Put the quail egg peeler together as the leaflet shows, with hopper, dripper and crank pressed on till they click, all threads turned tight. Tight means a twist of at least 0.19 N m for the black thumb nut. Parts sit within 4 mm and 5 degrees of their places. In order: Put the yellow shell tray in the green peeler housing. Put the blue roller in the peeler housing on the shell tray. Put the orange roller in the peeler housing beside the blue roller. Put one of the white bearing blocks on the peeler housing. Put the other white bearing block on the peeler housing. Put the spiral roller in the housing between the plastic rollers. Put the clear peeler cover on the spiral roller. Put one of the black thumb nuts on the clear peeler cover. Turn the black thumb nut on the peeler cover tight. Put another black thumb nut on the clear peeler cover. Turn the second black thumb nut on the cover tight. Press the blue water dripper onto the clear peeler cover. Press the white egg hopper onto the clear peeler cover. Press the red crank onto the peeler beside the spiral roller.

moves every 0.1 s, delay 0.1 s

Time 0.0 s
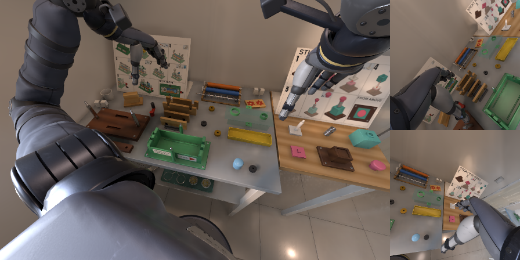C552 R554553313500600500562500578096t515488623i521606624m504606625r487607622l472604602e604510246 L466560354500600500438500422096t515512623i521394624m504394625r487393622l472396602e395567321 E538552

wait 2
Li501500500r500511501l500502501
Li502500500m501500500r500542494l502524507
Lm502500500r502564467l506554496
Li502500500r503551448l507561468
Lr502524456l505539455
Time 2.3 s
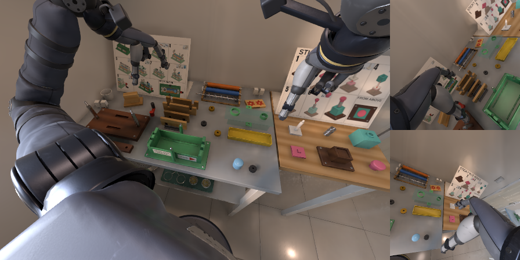C552 R554553313500600500562500578096t515488623i524605624m506606625r490540567l479539560e604510246 L466560354500600500438500422096t515512623i524395624m506394625r490460566l479461560e395567321 E538552

L506502501498499498500e504504504
L507502501498499498500e505504505
L508503501498499498500e505503505
L510504502498499498500e504504505
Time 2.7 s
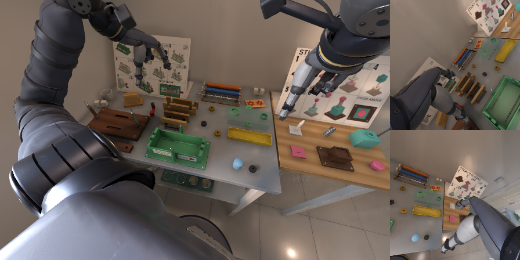C552 R554553313500600500562500578096t515488623i524605624m506606625r490540566l479539560e604510246 L468561354502600498439500421096t515512623i524395624m506394625r490460566l479461560e397568322 E538552

L512504502498499498500e508504508
L514504501498499497500e509504508
L515504501498500497500e508502507
L517504501497500497500e510501509
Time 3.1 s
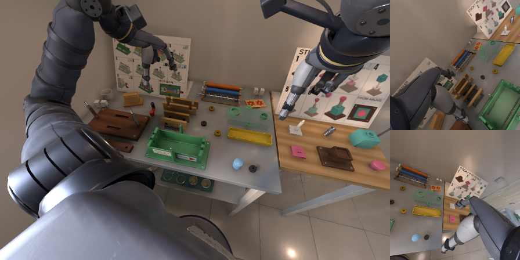C552 R554553313500600500562500578096t515488623i524605624m506606625r490540566l479539560e604510246 L474563355505600494440499420096t515512623i524395624m506394625r490460566l479461560e399570325 E538552

L518503501497499497500e512502511
L519503501498499498500e513502512
L521503500498500498500e513500512
L522502499498500498500e513499512
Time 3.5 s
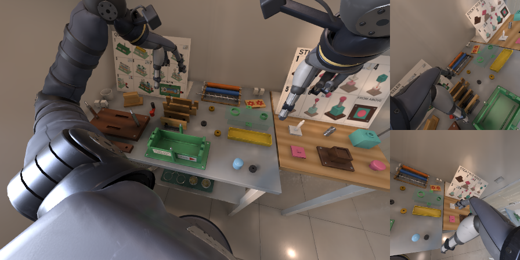C552 R554553313500600500562500578096t515488623i524605624m506606625r490540566l479539560e604510246 L482565355509599491440498420096t515512623i524395624m506394625r490460566l479461560e404570329 E538552

L522501499e515498513
L522501499499499499500e513495512
L523501498e513493512
L522501498499500500500e514491512
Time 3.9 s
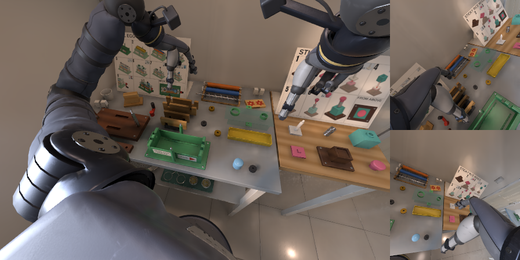C552 R554553313500600500562500578096t515488623i524605624m506606625r490540566l479539560e604510246 L491566355510599488441497420096t515512623i524395624m506394625r490460566l479461560e410568335 E538552

L521500498500500501500e513490512
L520499498501499501500e513488511
L519499498501498501500e512487510
L517500498501498501500e510485508
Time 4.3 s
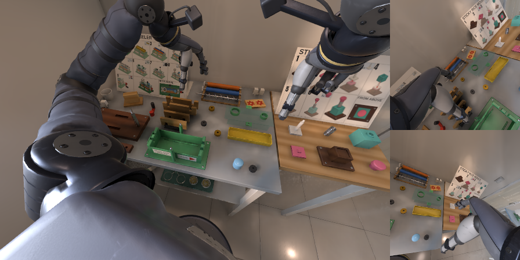C552 R554553313500600500562500578096t515488623i524605624m506606625r490540566l479539560e604510246 L500566354509599488441496419096t515512623i524395624m506394625r490460566l479461560e416564340 E538552

L515499499502498502500e507483507
L513499500502498502500e507482506
L511499500502498502500e507483505
L510499501503497502500e507485505
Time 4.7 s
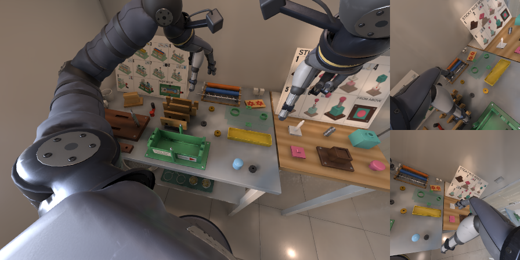C552 R554553313500600500562500578096t515488623i524605624m506606625r490540566l479539560e604510246 L507566354506599491444496417096t515512623i524395624m506394625r490460566l479461560e420557343 E538552

L508499501503497502500e506485504
L506499501503497502500e505486503
Re501498499 L505499502503497502500e504486502
L504499502502497502500e503486501
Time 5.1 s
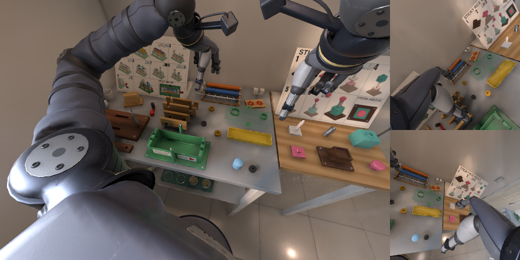C552 R554553313500600500562500578096t515488623i524605624m506606625r490540566l479539560e604510246 L510566355503600495448497415096t515512623i524395624m506394625r490460566l479461560e423551345 E538552

L503499502502498501500e502488500
L502498502502498501500e501490500
L501499502502498501500e502492500
L501499502502498501500e501496501
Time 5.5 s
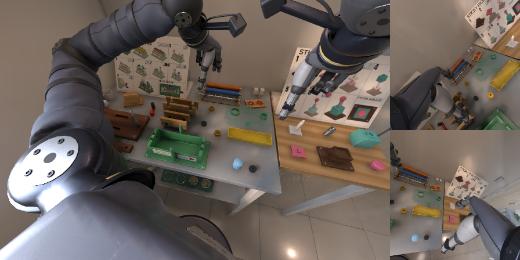C552 R554553313500600500562500578096t515488623i524605624m506606625r490540566l479539560e604510246 L512565356501600498451499413096t515512623i524395624m506394625r490460566l479461560e424545346 E538552

Le501496500
hold
hold
hold
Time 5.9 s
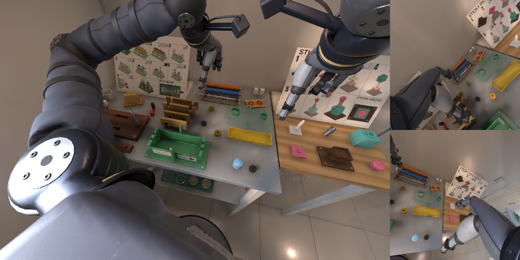C552 R554553313500600500562500578096t515488623i524605624m506606625r490540566l479539560e604510246 L512565356500600500452500412096t515512623i524395624m506394625r490460566l479461560e424543346 E538552

hold
B500500503
L500500500 B501500511
B503500524
L498500501 B504500537
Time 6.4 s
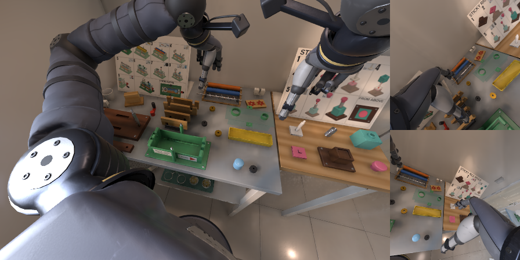C552 R554553313500600500562500578096t515488623i524605624m506606625r490540566l479539560e604510246 L512564357500600500452500412096t515512623i524395624m506394625r490460566l479461560e424544346 E538552

B505500548
R498500501 B505500558
L499500500 B506500566
L499500499500499500500 B507501572
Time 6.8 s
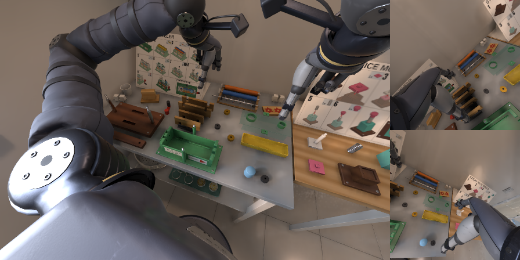C552 R554553313500600500562500578096t515488623i524605624m506606625r490540566l479539560e604510246 L511565357500600500452500412096t515512623i524395624m506394625r490460566l479461560e424544345 E538552

B508501575
R499500501 B508501577
B507501576
B507501574
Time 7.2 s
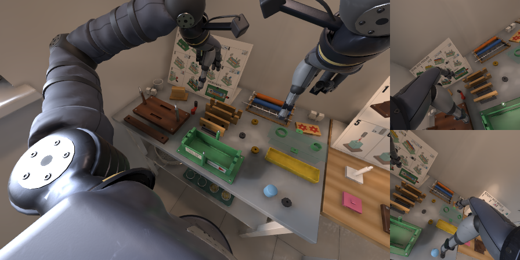C552 R554553314500600500562500578096t515488623i524605624m506606625r490540566l479539560e603510246 L511565357500600500453500412096t515512623i524395624m506394625r490460566l479461560e424544345 E538552

L499499499 B507501569
B506500562
R501500499 B505500553
B505500544
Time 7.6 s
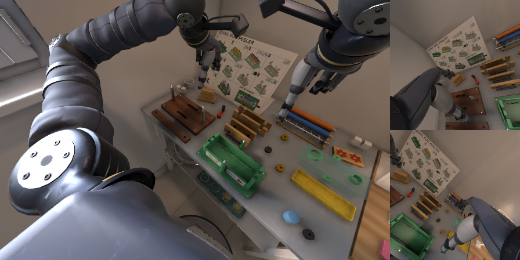C552 R554553314500600500562500578096t515488623i524605624m506606625r490540566l479539560e603510248 L511565357500600500453500412096t515512623i524395624m506394625r490460566l479461560e422544344 E538552

B504500533
R502500499 L501500499 B502500520
L502500499
L502499499500501500500
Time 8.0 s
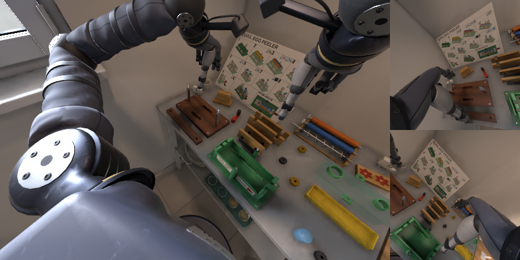C552 R554553313500600500562500578096t515488623i524605624m506606625r490540566l479539560e604510245 L511565356500600500453500412096t515512623i524395624m506394625r490460566l479461560e424544345 E538552

L502499499
hold
hold
hold
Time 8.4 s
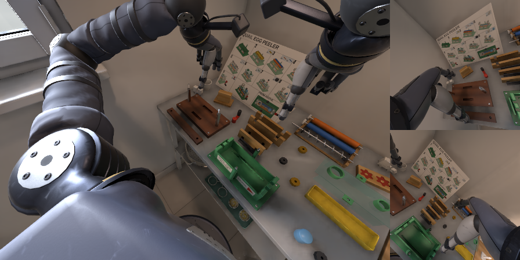C552 R554553313500600500562500578096t515488623i524605624m506606625r490540566l479539560e604510246 L512564357500600500452500412096t515512623i524395624m506394625r490460566l479461560e424544346 E538552

E490500
E464500
E432500
E405501
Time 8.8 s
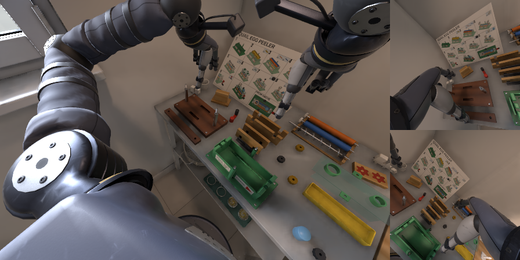C552 R550553316500600500559500581096t515488623i524605624m506606625r490540566l479539560e603510250 L506564357500600500456500410096t515512623i524395624m506394625r490460566l479461560e419544342 E536552

E396501
E409501
E440500
hold
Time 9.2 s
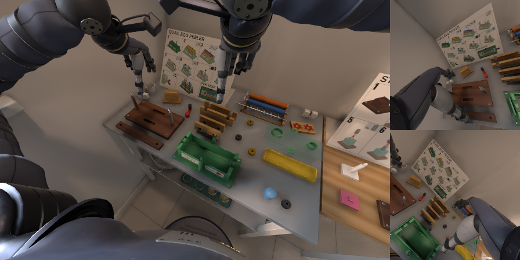C552 R518553328500600500526500596096t515488623i524605624m506606625r490540566l479539560e590510285 L462564351500600500491500400096t515512623i524395624m506394625r490460566l479461560e386544307 E515552

hold
hold
hold
hold
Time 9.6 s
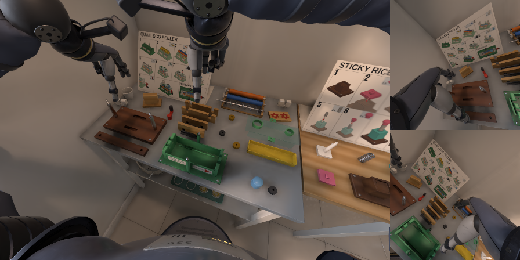C552 R503553330500600500511500599096t515488623i524605624m506606625r490540566l479539560e581510299 L444564344500600500506500400096t515512623i524395624m506394625r490460566l479461560e376544289 E506552

hold
R508507499500501500500t500503501i500494501m500497500
R516515497500502500500t500511501i500485501m500488500
R527524496500503500500t500512501i500486501m500488500
R535530495500504500500t500512500i500489500m500488500
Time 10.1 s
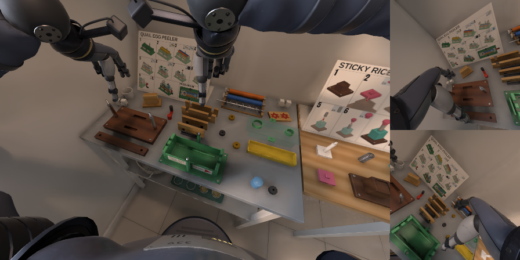C552 R508557329500600500513500599087t515495625i524594626m506599625r490540566l479539560e584512298 L444564344501600500506500400096t515512623i524395624m506394625r490460566l479461560e376544289 E506552

R539534494500504500500t500511500i500489500m500488500
R539535494500504500500t500513500i500489500m500488500
R538535494500504500500t500514500i500489500m500488500e534519487
R538535494500504500500t500512500i500488500m500488500
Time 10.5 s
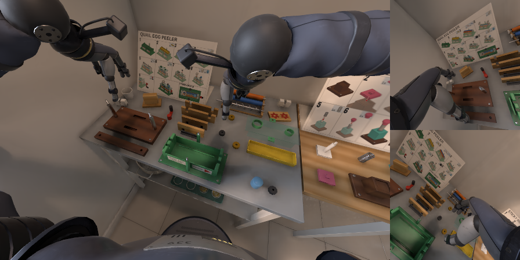C552 R524572327500600500519500598058t515510624i524581626m506584625r490540566l479539560e598520295 L444564344500600500506500400096t515512623i524395624m506394625r490460566l479461560e375544288 E506552

R539534494500505500500t500510500i500488500m500488500
R539535494500505499500t500509500i500489500m500488500
R539535494500504499500t500509500m500493500
R539535494500504500500t500508500m500495500
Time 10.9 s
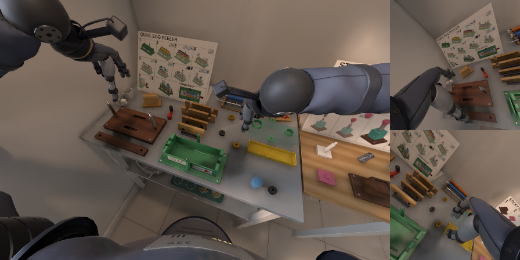C552 R540587324500600500526500597030t515522624i524567626m506569626r490540566l479539560e612530288 L444565344500600500506500400096t515512623i524395624m506394625r490460566l479461560e375544288 E506552

R539534494500504500500t500504500m500496500e527521471
R538534494500504500500t500500499i500499500m500499500e526519469
R538534495500504500500t500505499i500496499m500496499r500500499l500500499
R536533495500504500500t500502500i500499500m500499500r500500499
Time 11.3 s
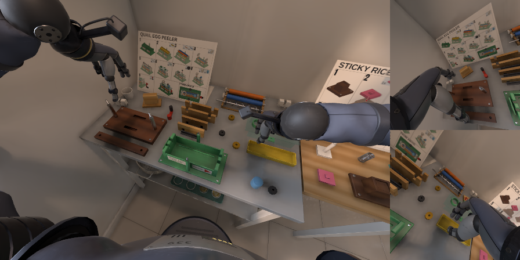C552 R557602322500600500531500595022t515527624i524564626m506565625r490540566l479539560e625540275 L444565344500600500506500400096t515512623i524395624m506394625r490460566l479461560e376544289 E506552

R529526495500504499500i500501500r500501500
R520517497i500502500r500500501
R510509499500501500500l500500501
hold
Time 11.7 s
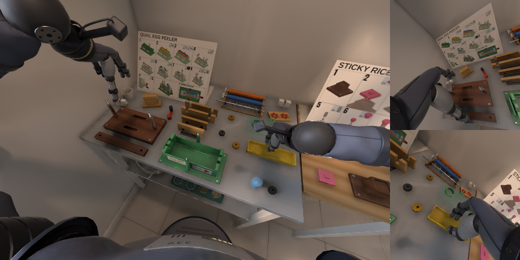C552 R568612320500600500535500593019t515530624i524564625m506564625r490540566l479539559e632547264 L444565344500600500506500400096t515512623i524395624m506394625r490460566l479461560e375544289 E506552

R501501500
hold
hold
hold
R499513499
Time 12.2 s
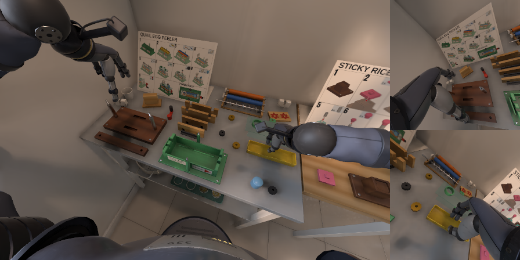C552 R569613320500600500536500593020t515530624i524564625m506564625r490540567l479539560e632548263 L444565344500600500506500400096t515512623i524395624m506394625r490460566l479461560e376544288 E506552

R499527499500501500500
R499533499e496511509
R499530500
R500524500
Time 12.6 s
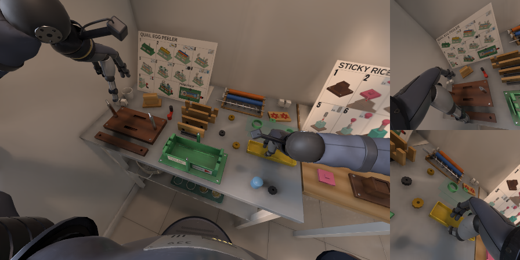C552 R569622320500600500536500593020t515530624i524564625m506564625r490540567l479539560e631551265 L444565344500600500506500400096t515512623i524395624m506394625r490460566l479461560e376544289 E506552

R500517499t500504500i500496500m500496500
R500509499t500505500m500495500
R500503500t500505500i500495500m500495500
Rt500504500i500495500m500495500
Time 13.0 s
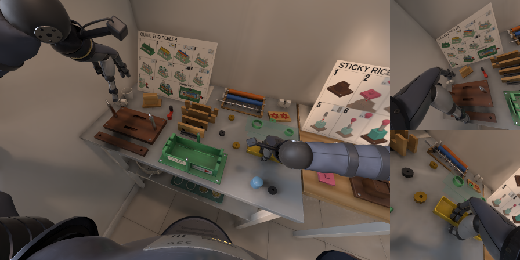C552 R569630319500600500536500593014t515532624i524562625m506561626r490540567l479539560e630555267 L444565344500600500506500400096t515512623i524395624m506394625r490460566l479461560e376544289 E506552

Rt500504500i500495500m500495500
Rt500504500i500495500m500495500
Rt500504500i500495500m500494500
Rt500504500i500495500
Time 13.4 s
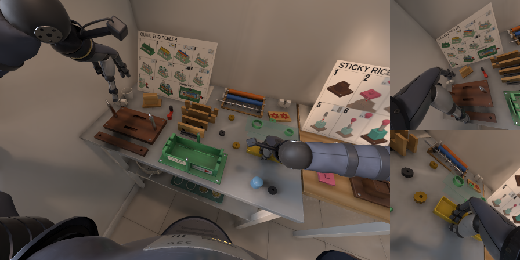C552 R569630320500600500536500593004t515537624i524556625m506556626r490540567l479539560e630555267 L444565344500600500506500400096t515512623i524395624m506394625r490460566l479461560e376544289 E506552

Rt500503499i500498500m500498499r500500499
Rt501512496i499496498m500495497r500500498l500500498
Rt502519492i498493496m499492495r500500497l501500497
R500498500t502521491i497491496m499490494r500500497
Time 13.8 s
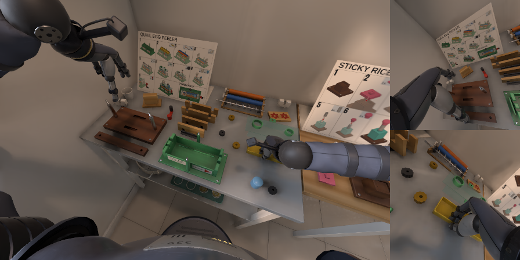C552 R569630320500600500536500593000t515538625i524553626m506553626r490540566l479539560e631555267 L444565344500600500506500400096t515512623i524395624m506394625r490460566l479461560e376544289 E506552

R500486500t502521491i497490496m499489494r500500497l501501497
R499474500r500500497
R496469499i498488495r500500497l500500498
R492470499t502519492r500500497l500500498e498485504 Le500500500
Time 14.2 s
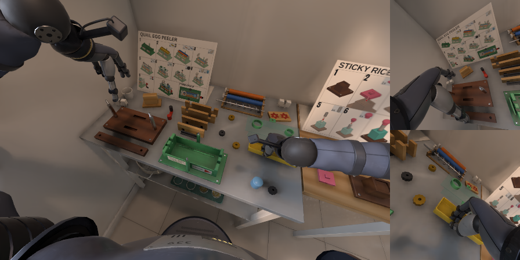C552 R568624320500600500536500593000t515541624i523554625m506553625r490540562l479540556e631552266 L444565344500600500506500400096t515512623i524395624m506394625r490460566l479461560e375544288 E506552

R483475500e492485516
R473481500499499500500r500501497l500501498
R462483499498499500500
R454483499498500500500
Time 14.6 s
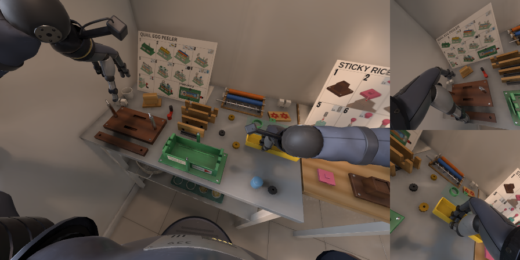C552 R561613319500600500536500593000t515540624i524553625m506553625r490540559l479540553e628547272 L444564344500600500506500400096t515512623i524395624m506394625r490460566l479461560e375544289 E506552

R449482499498500501500i497490496r500501498l500501498e458488549
R448481499498500501500e455486545
R447481498498500501500e451487541
R448482498498500501500i497489495r499502499e448490536
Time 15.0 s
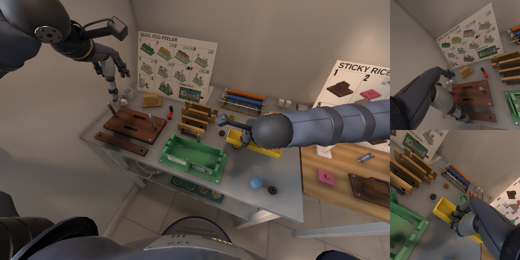C552 R540605319499600497536503593000t515541624i524553625m506553625r490541557l478541551e612542292 L444565344500600500506500400096t515512623i524395624m506394625r490460566l479461560e376544288 E506552

R448481499498500501500e448489530
R447484498498500501500e446483525
R446489498498500501500e444480520
R446494498498500501500e445486516
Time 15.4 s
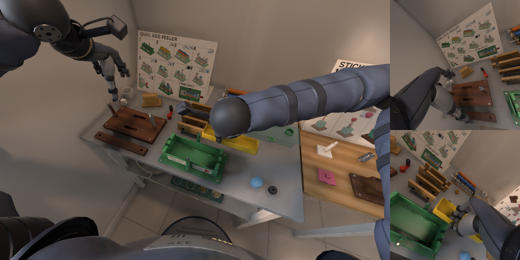C552 R518598318498600494536507593000t515541624i523553625m506553625r490543556l478542551e589536305 L444564344500600500506500400096t515512623i524395624m506394625r490460566l479461560e376543289 E506552

R449503498498500501500e449500513
R455508499498500501500e454506509
R467512499
R480514499
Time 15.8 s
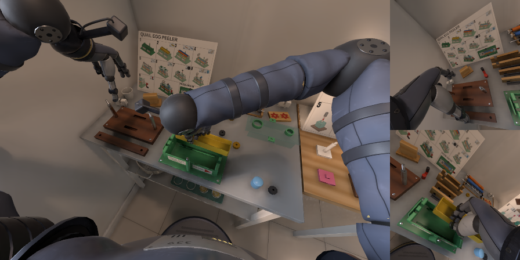C552 R496598317497600491536510593000t515541624i523553625m506553625r490543556l478542551e567534311 L444564344500600500506500400096t515512623i524395624m506394625r490460566l479461560e376544289 E506552

R491517499
R497519500500500501500
R500514500
R500506500
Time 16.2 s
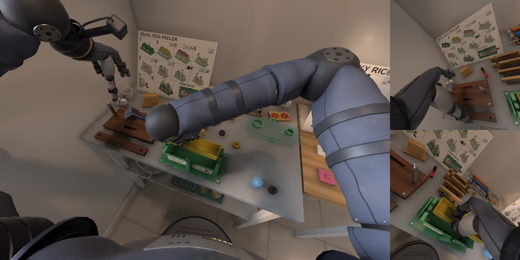C552 R490605317497599490536510593000t515541624i523553625m506553625r490543556l478542551e560539313 L444564344500600500506500400096t515512623i524395624m506394625r490460566l479461560e376543289 E506552

hold
hold
hold
hold
R500507498503498498500
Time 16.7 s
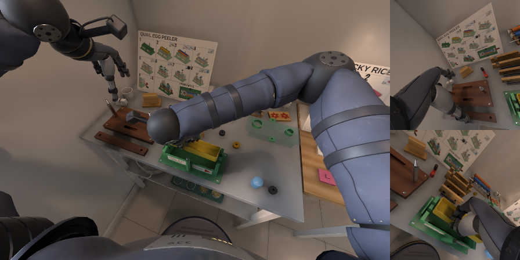C552 R490607317496599490536510593000t515541624i523553625m506553625r490543556l478542551e560540313 L444564344500600500506500400096t515512623i524395624m506394625r490460566l479461560e376543289 E506552

R500514497506496496500e492512502
R500519498502497498500e497522502
R501521501497499501500e504523501
R502522503494500502500
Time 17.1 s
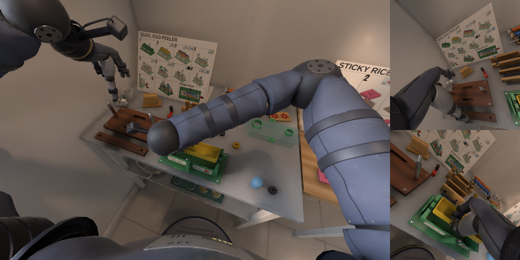C552 R490611317500600495533505594000t515541624i523553625m506553625r490543556l478542551e558545313 L444565344500600500506500400096t515512623i524395624m506394625r490460566l479461560e376544289 E506552

R502521502494500502500
R501520502493500503500
R500518500492499504500
R500514499490500504500
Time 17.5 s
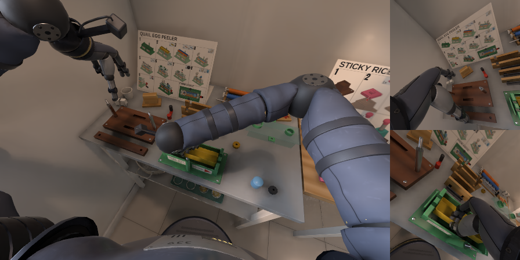C552 R490621317496599485532516593000t515541624i523553625m506553625r490543556l478542551e561552313 L444564344500600500506500400096t515512623i524395624m506394625r490460566l479461560e376543289 E506552

R500511499488500505500
R500510498486500505500
R500510498487500505500
R499507498492500503500t501521492i498491497
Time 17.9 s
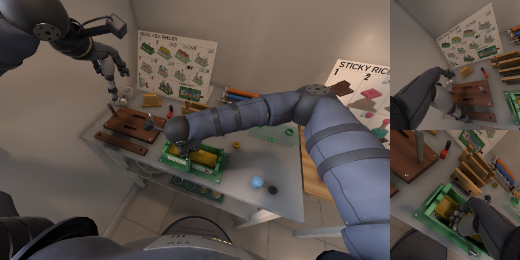C552 R490626316490594468530534589000t515539624i523552625m506552625r490543556l478542551e567558312 L444564344500600500506500400096t515512623i524395624m506394625r490460566l479461560e376543289 E506552

hold
hold
hold
R499501497t501512496i499496498m500495498
Rt500499500i500499500m500499500
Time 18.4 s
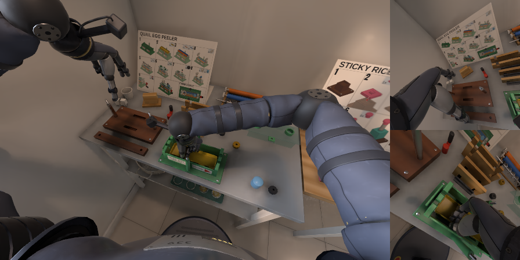C552 R490627316487592462530540587000t515538625i523552625m506552625r490543556l478542551e568560312 L444564344500600500506500400096t515512623i524395624m506394625r490460566l479461560e376543289 E506552

Rt500498500i500501500m500501500
Rt500497500i500503500m500503500
Rt500496500i500504500m500504500
Rt500493500i500506500m500507500r500499502l500499501
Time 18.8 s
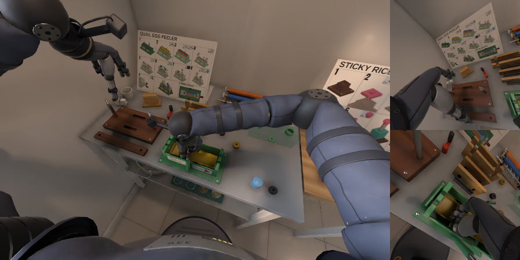C552 R490627316487591462530540587001t515537625i523554625m506554625r490543556l478542551e568560312 L444564344500600500506500400096t515512623i524395624m506394625r490460566l479461560e376543288 E506552

R499500497t500492500i500507500m500507500r501497503l501497503
Rt500491500i500508500m500505500r500498506l501498505
Rt499489501i501508501m501506501r500499504
Rt499487502i501508502l500500502
